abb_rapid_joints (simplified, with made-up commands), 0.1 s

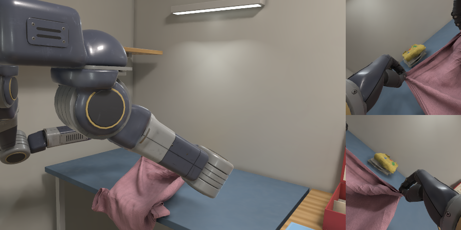R joints 15 59 -82 66 -1 -42 70, 694 2 114, 46 9 -88, 87 17 47, 0, tips 12 51 120, 21 51 124, 4 58 127, -13 49 121, -27 50 109. L joints 50 46 -70 77 29 -30 14, 678 243 114, 46 -7 -88, -87 14 -47, 0, tips 17 -51 119, 17 -59 125, 4 -54 123, -12 -53 122, -27 -54 110. Torso joints 581. Base. Camera -217 -616 484, 78 61 -16, 62 -78 4
T_ROB_R: MoveAbsJ [14.6,58.8,-81.5,65.8,-0.7,-42.2,69.7], v10, fine, tool0;
T_ROB_R: g_MoveTo 0.0;
T_ROB_R: Set_thumb [12.1,51.1,119.8];
T_ROB_R: Set_index [20.5,50.7,124.0];
T_ROB_R: Set_middle [3.9,57.9,126.9];
T_ROB_R: Set_ring [-12.7,48.6,121.5];
T_ROB_R: Set_little [-27.3,50.3,109.2];
T_ROB_L: MoveAbsJ [50.3,45.9,-70.1,76.7,29.5,-30.3,14.3], v10, fine, tool0;
T_ROB_L: g_MoveTo 0.0;
T_ROB_L: Set_thumb [16.6,-50.6,119.2];
T_ROB_L: Set_index [17.0,-58.8,124.9];
T_ROB_L: Set_middle [4.1,-54.0,123.2];
T_ROB_L: Set_ring [-12.2,-53.0,121.9];
T_ROB_L: Set_little [-27.2,-54.1,109.5];
Set_torso [580.9];
Set_base [0.0,0.0,0.0];

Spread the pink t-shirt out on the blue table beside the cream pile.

T_ROB_R: MoveAbsJ [13.0,59.5,-81.5,61.8,0.5,-39.4,69.2], v200, fine, tool0;
T_ROB_R: Set_thumb [19.0,72.1,107.2];
T_ROB_R: Set_index [19.5,36.8,116.7];
T_ROB_R: Set_middle [4.2,44.6,119.9];
T_ROB_R: Set_ring [-12.7,48.5,121.5];
T_ROB_R: Set_little [-27.2,50.3,109.2];
T_ROB_L: MoveAbsJ [48.4,47.2,-70.0,72.8,31.5,-28.2,13.7], v200, fine, tool0;
T_ROB_L: Set_thumb [18.9,-69.5,108.4];
T_ROB_L: Set_index [19.4,-39.4,116.8];
T_ROB_L: Set_middle [4.3,-49.0,120.7];
T_ROB_L: Set_ring [-12.2,-53.7,121.9];
T_ROB_L: Set_little [-27.1,-54.1,109.5];
Set_base [0.1,0.0,0.0];
